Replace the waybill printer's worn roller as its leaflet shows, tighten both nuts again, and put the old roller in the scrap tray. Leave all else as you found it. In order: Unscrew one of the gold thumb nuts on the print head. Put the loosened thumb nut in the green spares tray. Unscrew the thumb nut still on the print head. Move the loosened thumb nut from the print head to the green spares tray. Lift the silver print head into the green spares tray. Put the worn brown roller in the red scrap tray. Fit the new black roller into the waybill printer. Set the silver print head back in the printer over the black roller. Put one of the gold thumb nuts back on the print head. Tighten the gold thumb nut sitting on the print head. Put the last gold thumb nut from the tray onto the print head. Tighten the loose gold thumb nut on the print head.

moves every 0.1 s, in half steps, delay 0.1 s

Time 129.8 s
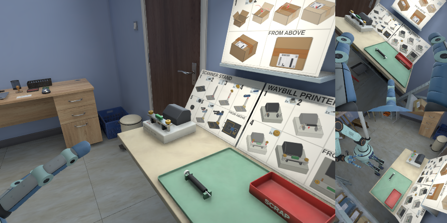C521 R459551314556507583583496445142t500418647i571541647m429541647e405477309

hold
B503497500
B512491500
B524483500
B534476500
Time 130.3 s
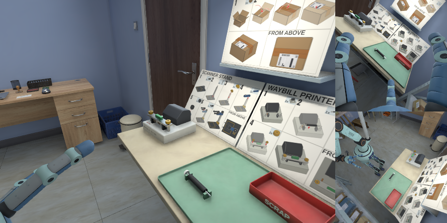C521 R462551314556507583583495444142t500418647i571541647m429541647e407477309

B540471500
B541470500
B538473500
B530478500
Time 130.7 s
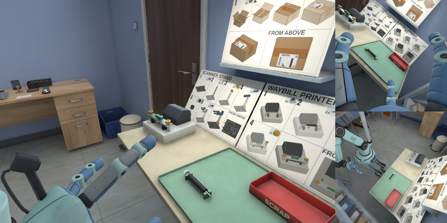C521 R484552316556507583583496444142t500418647i571541647m429541647e427477311

B520486500
hold
hold
hold
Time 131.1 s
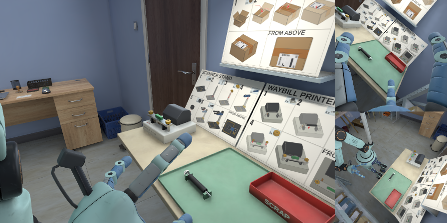C521 R494552317556507583583496445142t500418647i571541647m429541647e439477313

hold
hold
hold
hold
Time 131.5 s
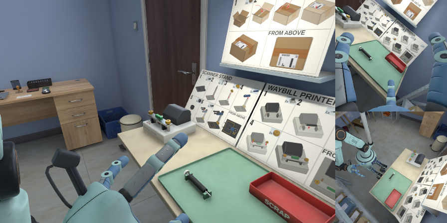C521 R493551317556507583583496445142t500418647i571541647m429541647e438477312

R500500504501498503500t500505500i495497500m505497500
R502498511500494507500t500512500i490494500m510494500
R501498520500490514500i490494500m510494500
R500498529501486520500t500509499i491495499m509495499
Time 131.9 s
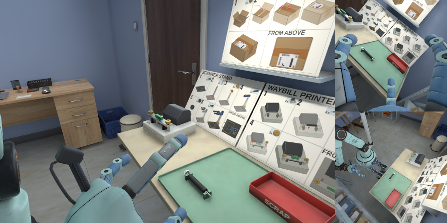C521 R493551319553509584585499447130t500427647i563536647m437536647e438476313

R501496536501484524500t500506500i491495500m509495500
R503496543499482528500t500506500i490495500m510495500
R503496543497480531500t500506500i490494500m510494500
R502496544494480532500t500507500i490494500m510494500
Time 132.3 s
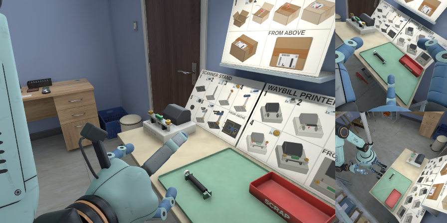C521 R493551327539518590589516458107t500435647i552530647m448530647e438475319

R503498543493482529500t500508500i490494500m510494500
R502498544493482529500t500508500i490494500m510494500
R504498545492482531500t500508500i490494500m510494500
R504498545489482531500t500508500i496498500m504498500
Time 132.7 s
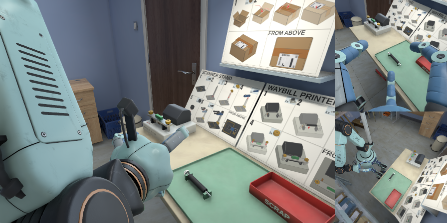C521 R493551337520530593589535470083t500445647i540523647m460523647e437474326

R503498547488482530500t500509500i495497500m505498500
R503498550486484529500t500511500m503498500
R503498550484486528500t500504500i493496499m507496499
R502500549482486529500t500518496i475485491m525485491
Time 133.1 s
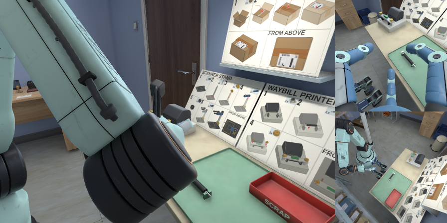C521 R493551348500542591582552476067t500456647i535520647m465520647e436473332

R503502550480486527500t500506499i493496498m507496498
R505502551478488526500t500501500i506503501m494503501
R503500554477490525500t500495502i514508504
R503502554478492524500
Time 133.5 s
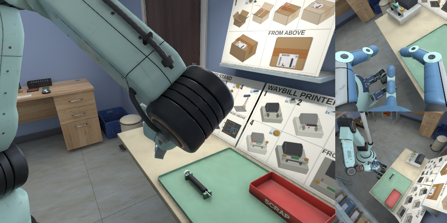C521 R493551359481554582572564475051t500463646i528516645m472516645e436473337

R504504557475492524500
R504504557473494523500
R502504559471496519500
R501506560469498518500
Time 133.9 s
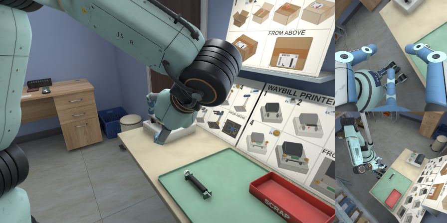C521 R493552371467564569562570465061t500461647i534519646m466519646e437474342

R504508564468500517500
R504508564469500515500
R502508568468504513500
R503510569466506512500
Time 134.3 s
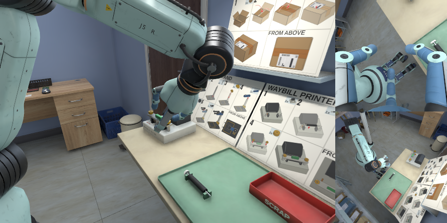C521 R493554385457574552553567448061t500461647i534519646m466519646e439475347

R502512568466508509500
R502514570466512504500
R501514572468514501500
R500514569469516499500
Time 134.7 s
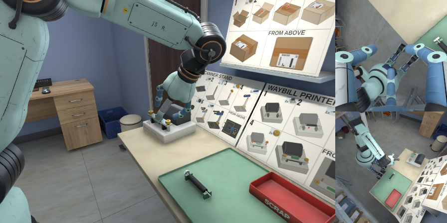C521 R494557398456582536546555431061t500461647i534519646m466519646e442478353

R502516570469518497500
R501518572469520497500
R501518572473522494500
R501520572475524491500
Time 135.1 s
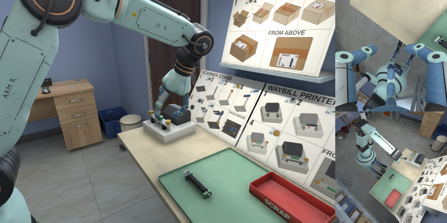C521 R494561415461590519535534413061t500461647i534519646m466519646e445481361

R499520571476526489500
R500522569479528489500
R500522569480528487500
R500522567483528486500
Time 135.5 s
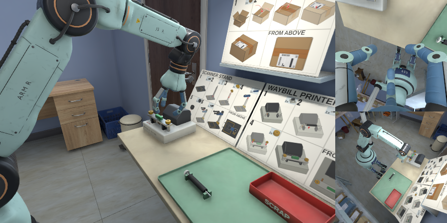C521 R494566431471595509518515403061t500461647i534519646m466519646e447486370

R499524568485530486500
R500524567486530484500
R500526567489532484500
R499526564492532483500
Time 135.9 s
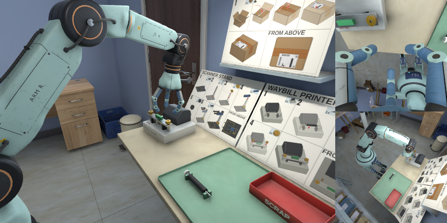C521 R494571445483598503497502400061t500461647i534519646m466519646e447492380

R500526562494532484500
R500526562494532484500
R499522554497526486500
R500518545499522487500
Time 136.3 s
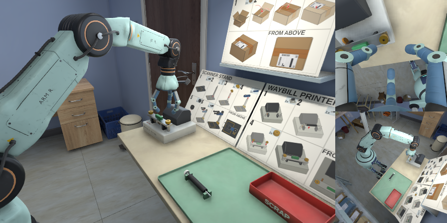C521 R495576457493600500476498403061t500461647i534519646m466519646e447498389

R500514529499516490500
R499510516502510494500
R500504507
hold
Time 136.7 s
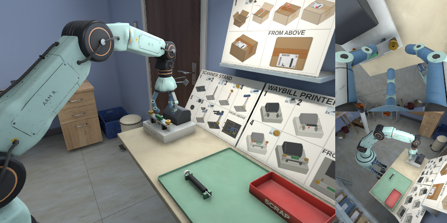C521 R494580464500600500463500407061t500461647i534519646m466519646e446502393

R500500500500500500500
hold
Rt500506500i495497500m505498500
R500502500t500512500i490494500m510495500
R501504498t500512500i490494500m510495500
R501508498t500501500i499500500m501499500
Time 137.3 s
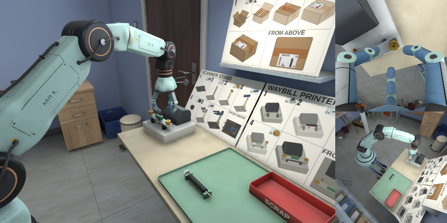C521 R494580464500600500463500407047t500469647i528516647m472516646e446502393

R502510497t500505498i494497498m505497498
R500514496t500503500i496498500m503498500
R502518494500502500500t500504499i496498499m504498499
R503520495t500506499i493496498m507496498
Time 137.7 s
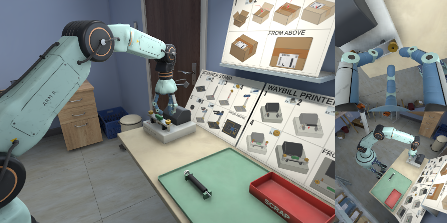C521 R495582464500600500463500407036t500475646i522513646m477513646e447502393

R502522497t500500501i500500501m501499501
R499526497t500502500i497498500m502499500
R501528498t500498501i503502502m497502502
R501528498t500498500m499501501
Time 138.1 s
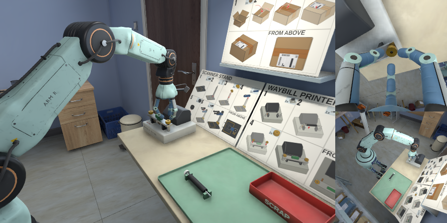C521 R495588463500600500462500407030t500477646i520511646m480512646e447503393

R501524498i502501501
R500516500
R500512500t500504500i495497500m504497500
hold
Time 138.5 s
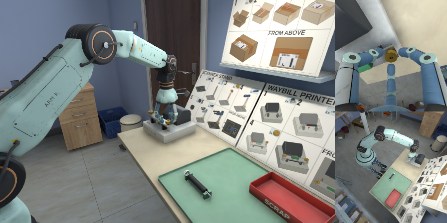C521 R495592463500600500462500407034t500475646i522512647m478513647e448504394

R500504500t500504500i495497500m504497500
Rt500504500i495497500m504497500
Rt500504500i497499500m504498500
Rt500504500i500500499m505498500
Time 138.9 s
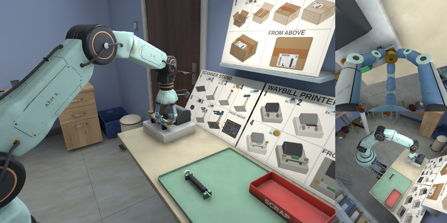C521 R495593463500600500462500407024t500480646i517510647m483510647e448504394

Rt500501500i497498499m502499499
Rt500504498i491495496m507496496
Rt500507496i487492494m510494494
R500500500500492500500i488493494
R500500500500454500500
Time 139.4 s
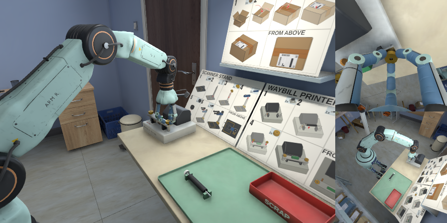C521 R495593463500600500462500407020t500482646i516509647m484509647e448504394

R500498500500412500500
R499498502500392500500t500507497m511495495
R499498502499390502500t500508497i487493494m513495494
R500498500499390502500t500509496i486492493m514494493
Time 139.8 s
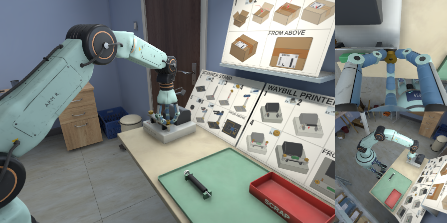C521 R495593463500600500517500401020t500482646i515509647m484508646e448504394

R500500500500390500500t500510496m514493493
R498498499500388500500
R498498499499388502500
R500500500501388503500
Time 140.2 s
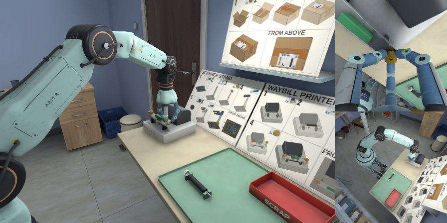C521 R495593463501600500584499446019t500482646i515509647m484508646e448504394

R500498500501392503500
R501498498500390500500
R500500500500388500500
R500498500500388500500
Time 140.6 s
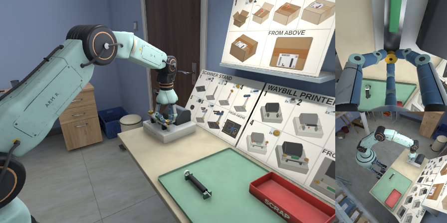C521 R495593463500600500597500526019t500482646i515508647m484508646e448504394

R501498498499390502500
R501500498499388502500
R501500498500392500500
R501498498500390500500
